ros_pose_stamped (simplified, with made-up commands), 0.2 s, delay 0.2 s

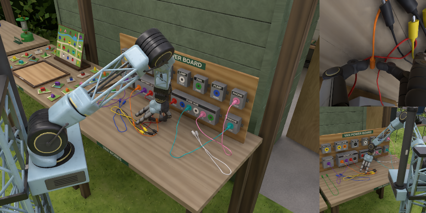R 622 390 8, -3 26 -97, -96 26 9, 19, tips 0 -24 157, 30 118 162, 0 19 159, -30 121 161. Base. Camera 178 -888 985, 29 79 -54, 94 -34 1
pose: {position: {x: 0.6220, y: 0.3897, z: 0.0083}, orientation: {x: -0.598, y: 0.791, z: 0.111, w: 0.068}}
gripper: {position: 0.0191}
thumb: {thumb_x: 0.0000, thumb_y: -0.0236, thumb_z: 0.1568}
index: {index_x: 0.0303, index_y: 0.1185, index_z: 0.1624}
middle: {middle_x: 0.0000, middle_y: 0.0188, middle_z: 0.1588}
ring: {ring_x: -0.0303, ring_y: 0.1208, ring_z: 0.1605}
base: {forward: 0.0000, left: 0.0000, turn_left: 0.000}

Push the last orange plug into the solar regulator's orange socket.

pose: {position: {x: 0.6200, y: 0.3832, z: 0.0045}, orientation: {x: -0.599, y: 0.790, z: 0.110, w: 0.068}}
gripper: {position: 0.0222}
thumb: {thumb_x: 0.0000, thumb_y: -0.0237, thumb_z: 0.1583}
index: {index_x: 0.0303, index_y: 0.1245, index_z: 0.1568}
middle: {middle_x: 0.0000, middle_y: 0.0217, middle_z: 0.1602}
ring: {ring_x: -0.0303, ring_y: 0.1254, ring_z: 0.1568}
